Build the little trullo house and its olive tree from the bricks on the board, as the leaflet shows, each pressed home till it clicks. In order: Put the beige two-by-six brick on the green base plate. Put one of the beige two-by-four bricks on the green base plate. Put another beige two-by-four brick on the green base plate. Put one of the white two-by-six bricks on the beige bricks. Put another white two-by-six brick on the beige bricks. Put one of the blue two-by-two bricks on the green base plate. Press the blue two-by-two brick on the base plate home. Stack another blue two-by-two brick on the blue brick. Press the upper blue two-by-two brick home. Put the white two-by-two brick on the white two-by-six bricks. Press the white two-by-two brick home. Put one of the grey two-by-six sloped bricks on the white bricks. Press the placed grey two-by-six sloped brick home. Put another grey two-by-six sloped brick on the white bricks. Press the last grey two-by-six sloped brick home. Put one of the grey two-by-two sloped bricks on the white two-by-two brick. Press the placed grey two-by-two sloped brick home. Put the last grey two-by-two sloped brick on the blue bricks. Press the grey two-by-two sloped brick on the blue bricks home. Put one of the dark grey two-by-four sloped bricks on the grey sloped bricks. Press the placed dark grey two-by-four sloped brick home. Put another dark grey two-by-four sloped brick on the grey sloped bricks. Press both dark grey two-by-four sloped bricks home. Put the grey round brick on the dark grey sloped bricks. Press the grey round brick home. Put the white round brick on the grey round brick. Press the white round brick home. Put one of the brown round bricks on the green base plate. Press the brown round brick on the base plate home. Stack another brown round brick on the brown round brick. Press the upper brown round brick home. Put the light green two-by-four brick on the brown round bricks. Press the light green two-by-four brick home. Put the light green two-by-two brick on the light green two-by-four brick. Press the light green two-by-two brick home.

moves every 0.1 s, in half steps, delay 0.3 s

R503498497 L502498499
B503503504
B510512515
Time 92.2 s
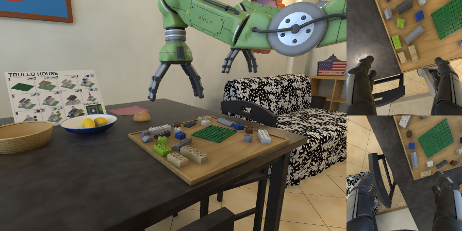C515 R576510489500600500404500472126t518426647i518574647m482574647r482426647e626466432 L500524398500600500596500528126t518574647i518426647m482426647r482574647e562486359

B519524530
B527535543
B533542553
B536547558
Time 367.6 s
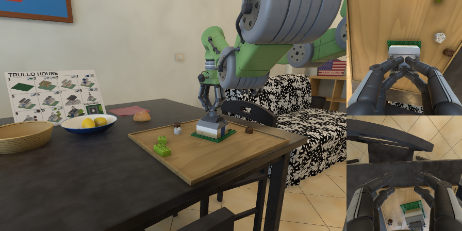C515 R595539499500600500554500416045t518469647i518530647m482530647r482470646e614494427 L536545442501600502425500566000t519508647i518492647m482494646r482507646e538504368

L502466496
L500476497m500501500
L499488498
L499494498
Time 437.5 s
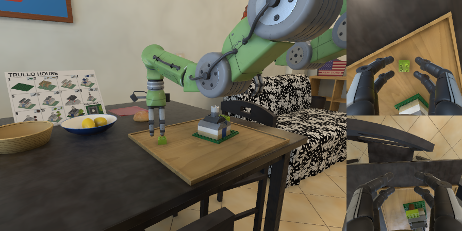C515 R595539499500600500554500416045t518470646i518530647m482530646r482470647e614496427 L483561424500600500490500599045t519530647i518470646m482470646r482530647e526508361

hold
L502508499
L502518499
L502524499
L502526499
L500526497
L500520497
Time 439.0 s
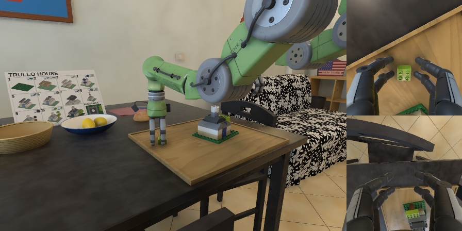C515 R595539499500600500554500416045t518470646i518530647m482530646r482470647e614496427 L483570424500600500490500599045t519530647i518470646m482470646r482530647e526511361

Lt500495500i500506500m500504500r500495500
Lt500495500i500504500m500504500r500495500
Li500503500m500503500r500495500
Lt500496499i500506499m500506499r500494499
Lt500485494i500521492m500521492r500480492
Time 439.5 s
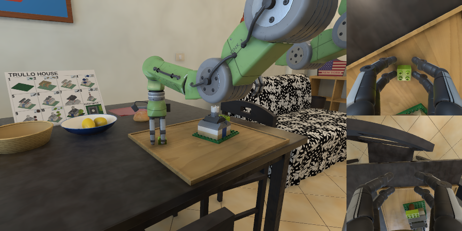C515 R595539499500600500554500416045t518470646i518530647m482530646r482470647e614496427 L483570424500600500490500599031t519523647i518477646m482476646r482525647e527511361

Lt500476490i500533484m500534484r500467484
Lt500480491i500527486
Lt500512505i500485506m500500501r500499501
hold
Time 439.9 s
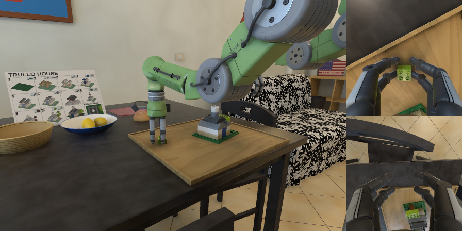C515 R595539499500600500554500416045t518470646i518530647m482530646r482470647e614496427 L483570424500600500490500599009t519514644i518488643m482479646r482522646e527511361

Lm500500501
Lr500497500
Li500497501
L500494497m500503500r500496500
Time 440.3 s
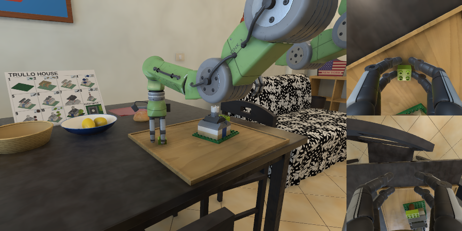C515 R595539499500600500554500416045t518470646i518530647m482530646r482470647e614496427 L483570425500600500490500599018t519518646i518484645m482478647r482523647e527511361

L500484497
L503466500500502500500r500495499
L508448504500504500500m500504499
L523432512500508500500
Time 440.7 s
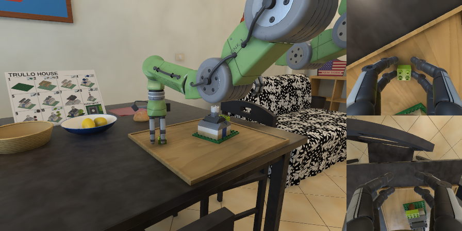C515 R595539499500600500554500416045t518470646i518530647m482530646r482470647e614496427 L483569424500600500490500599025t519521647i518480646m482477647r482522648e527510361

L539424522500514500500m500505499r500495498
L554426531499520498500
L564434538499526498500m500506498r500495498
L571444540499528498500r500495498
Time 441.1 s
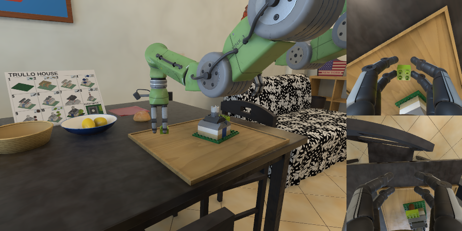C515 R595539499500600500554500416045t518470646i518530647m482530646r482470647e614496427 L486558426499600500494500600025t519521647i518479646m482477648r482522648e527508361

L574450543500530500500m500507498
L575458544502530499500m500507498r500494498
L575464544500530497500
L576468546499530498500
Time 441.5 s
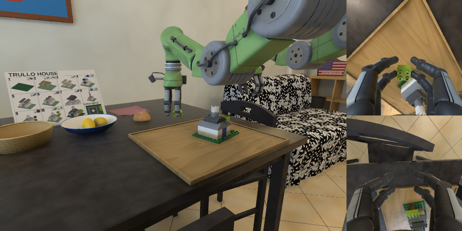C515 R595539499500600500554500416045t518470646i518530647m482530646r482470647e614496427 L500544434499600500513500599025t519521647i518480646m482478647r482522647e529502365

L578472545500530500500m500507497
L578478545502530499500m500508497r500493498
L578482545502530499500
L579486546502532499500
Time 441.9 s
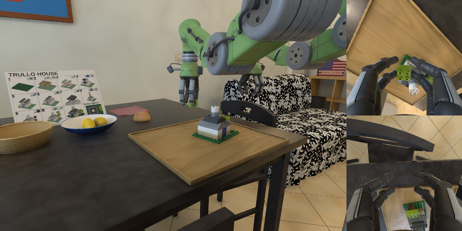C515 R595539499500600500554500416045t518470646i518530647m482530646r482470647e614496427 L518537446499600500537501593025t519521647i518479646m482478647r482522647e533495373

L579492546502532499500m500508498r500492498
L574498543502528499500
L566506539502526499500
L554514531502522499500r500491498
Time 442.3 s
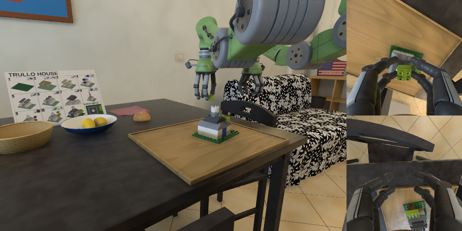C515 R595539499500600500554500416045t518470646i518530647m482530646r482470647e614496427 L533534454499600500555501584025t519521647i518479646m482478646r482522647e536493379

L541524521502516499500m500509498
L523536512502510499500
L508548504
L500550500r500491497
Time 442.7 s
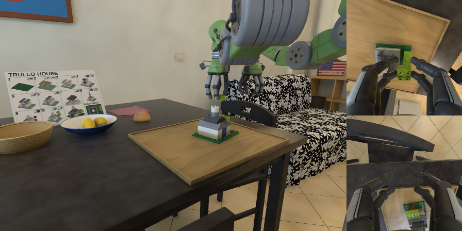C515 R595539500500600500554500416045t518470646i518530647m482530646r482470647e614496427 L547537463499600499570501572025t519521647i518479646m482478647r482522647e542491388

L497542497m500510497r500490497
L499530496
L499520496
L500512497r500490497
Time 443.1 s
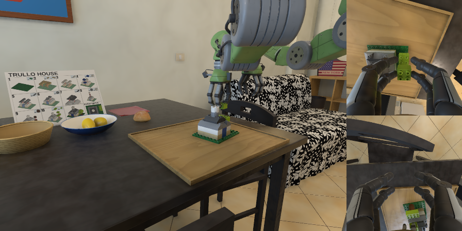C515 R595539499500600500554500416045t518470646i518530647m482530646r482470647e614496427 L548546464500600499571501570025t519521647i518480646m482478647r482522647e543495388

L499508498
L499506498r500489497
Lm500511497
L500500497
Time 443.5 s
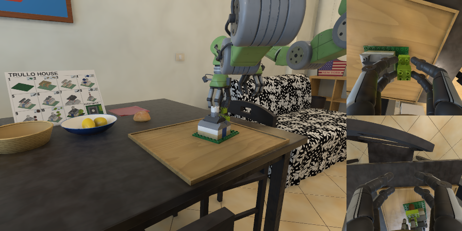C515 R595539499500600500554500416045t518470646i518530647m482530646r482470647e614496427 L548550464500600500571500570025t519521647i518480646m482478647r482522647e543497387

hold
L499500496r500489496
hold
Lm500512497r500488496
hold
Lm500512496
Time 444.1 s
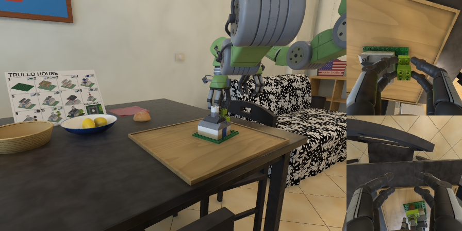C515 R595539500500600500554500416045t518470646i518530647m482530646r482470647e614496427 L548551464500600500571500571025t519521647i518480646m482478647r482522647e543498387

L500500497
L499504496501500502500m500513496
L499508496
L499506496
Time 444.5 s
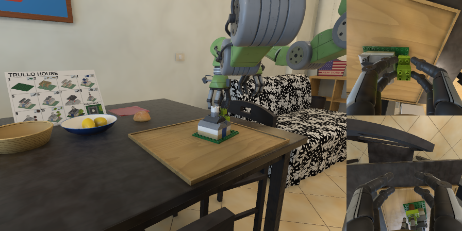C515 R595539500500600500554500416045t518470646i518530647m482530646r482470647e614496427 L548551464500600500571500571025t519521647i518480646m482478647r482521647e543498387

L500502497m500513496r500488496
L500502497
L500502497r500487496
L499502498
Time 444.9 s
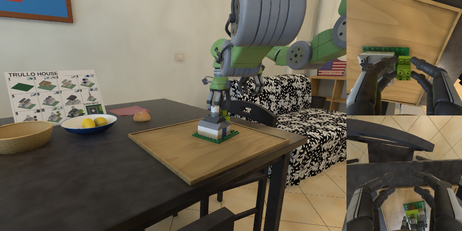C515 R595539499500600500554500416045t518470646i518530647m482530646r482470647e614496427 L548553463499600500571500571025t519521647i518479646m482479647r482521647e543499387

Lm500514495
hold
hold
hold
